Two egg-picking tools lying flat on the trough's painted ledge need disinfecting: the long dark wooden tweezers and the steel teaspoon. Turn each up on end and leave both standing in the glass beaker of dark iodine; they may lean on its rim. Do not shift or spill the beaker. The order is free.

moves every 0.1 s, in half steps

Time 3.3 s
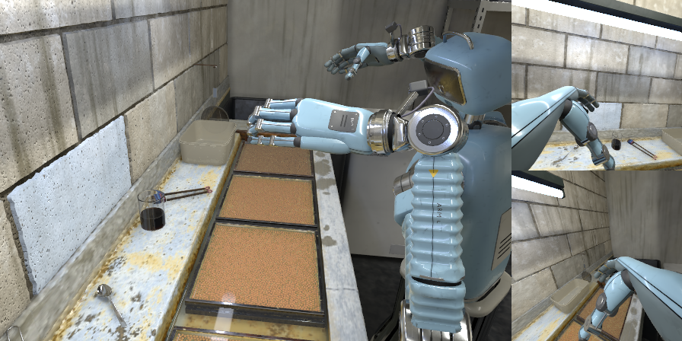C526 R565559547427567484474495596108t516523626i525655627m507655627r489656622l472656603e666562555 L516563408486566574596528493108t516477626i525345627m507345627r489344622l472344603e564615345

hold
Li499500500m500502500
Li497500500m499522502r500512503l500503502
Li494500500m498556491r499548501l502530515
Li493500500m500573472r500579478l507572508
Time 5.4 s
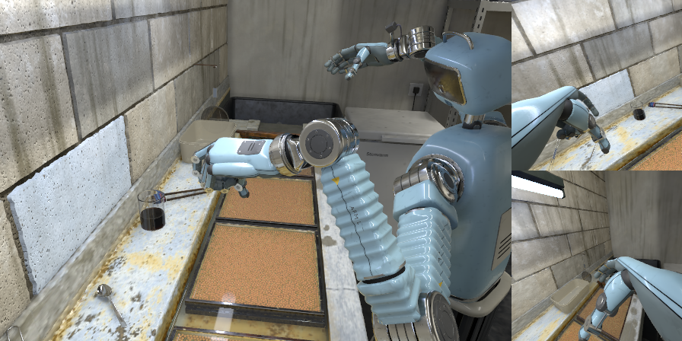C526 R565559547427567484474494596108t516523626i525655627m507655627r489656622l472656603e666562555 L483590405493594533595517473035t516453628i516372627m507431581r491437572l479439563e558612346

L418562498462504500500t499500500i500501500
L418564498464504500500t500498500i500504500m500501498r499500498l501500498
L420564500464504500500t500497500i500501500m500501500r499500500l501500500
L420564500464504500500t500497500i500502500m500500499r500500499l501500499
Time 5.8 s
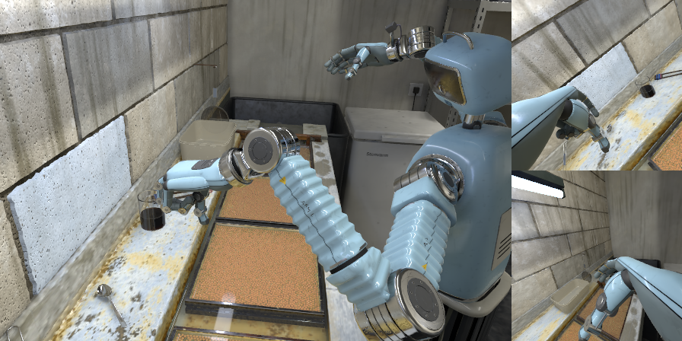C526 R565559547427567484474494596108t516523626i525655627m507655627r489656622l472656603e666562555 L465604404495600506593507465032t517451628i516375627m507431581r490437571l479439562e551605348

L420564500464504500500i500498500m500500501r500500501l501500501
L420564500464506502500
L420564500462506502500t499499500
L420566498462504502500
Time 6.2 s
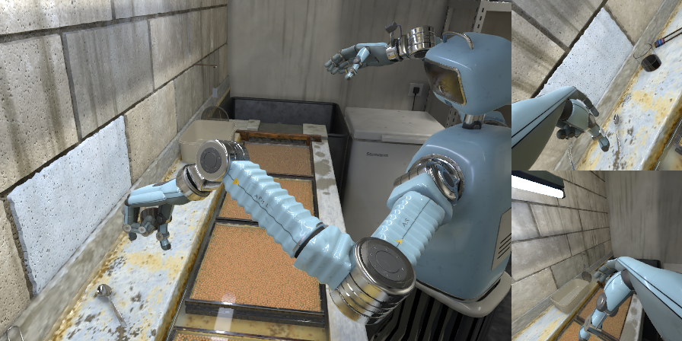C526 R565559547427567484474494596108t516523626i525655627m507655627r489656622l472656603e666562555 L447619402496597478592495460032t516450628i516373627m507431582r491437572l480439563e541597353

L420566500464504502500e452452538
L422568502466506500500e448448547
L424570500464506500500t500499500e447446557
L428570500464506502500e447440569
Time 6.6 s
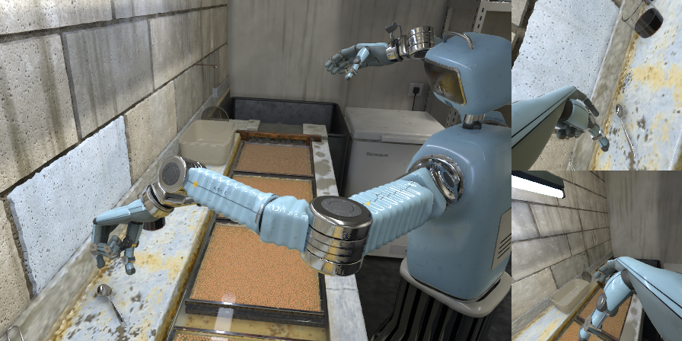C526 R565559547427567484474494596108t516523626i525655627m507655627r489656622l472656603e666562555 L430634401496588452590483459032t516450628i516373627m507431582r491437572l480439563e529586364

L440570501468506502500e450430582
L452562500474506503500
L466544498480504503500
R502500500 L480528499488502501500
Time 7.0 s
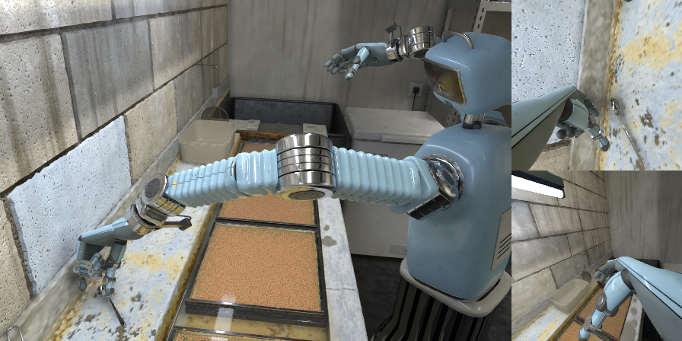C526 R565559547427567484474494596108t516523626i525655627m507655627r489656622l472656603e666562555 L421645400493578437588475460031t516450628i516374627m507431582r491437572l480439563e519569385

L490516502
L492510500500498500500
Li500496499
L494504500498496498500
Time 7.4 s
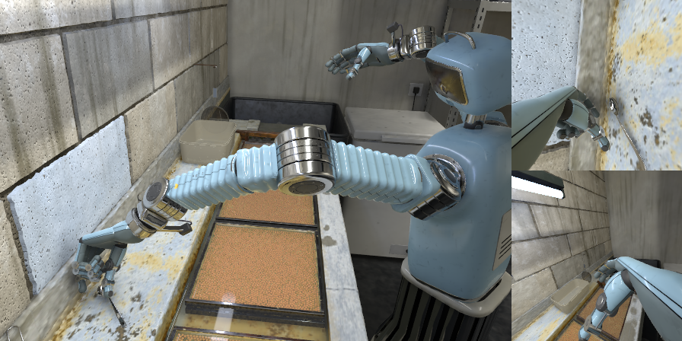C526 R566559547427567484474494596108t516523626i525655627m507655627r489656622l472656603e666562555 L420646400490577437588477459030t516450628i517376628m507431582r491437572l480439563e519568388

Li499495499
L496506502i499494499
L508512504
L518518505i500493498
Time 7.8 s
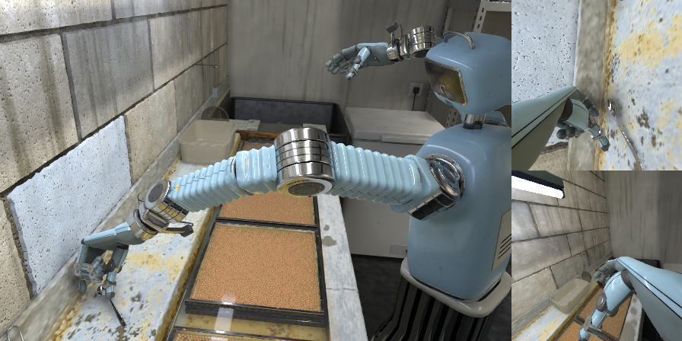C526 R565559547428567484474495596108t516523626i525655627m507655627r489656622l472656603e666562555 L421648401491576436588476459032t516450628i516371627m507431582r491437572l480439563e519568387

L518522505i500497499
L518522501i500502500
L518520507
R498500500 L519514515
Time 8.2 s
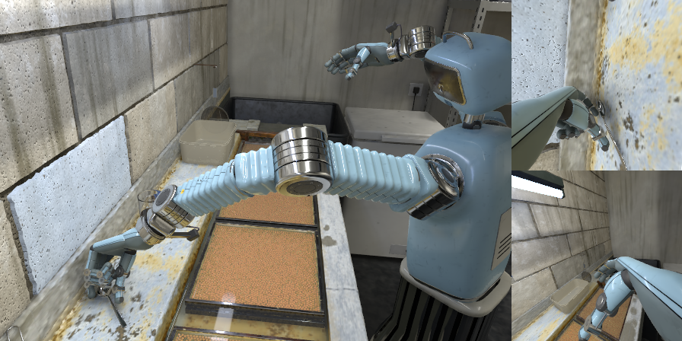C526 R565559547428567484474495596108t516523626i525655627m507655627r489656622l472656603e666562555 L425653402493576436589475461032t516450628i516372627m507431582r491437572l480439563e518568388

R500500500 L531506522
R502500500 L541500528
L547498530
L549500528
